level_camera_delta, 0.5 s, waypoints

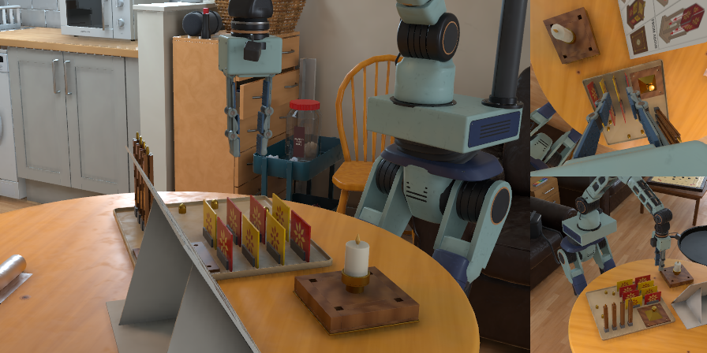R -23 292 1175, 0 100 -1, -94 0 -33, 36. Base. Camera 535, 1 29 96, 100 -2 0

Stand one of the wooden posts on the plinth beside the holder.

R344482617501501500500 B500500500
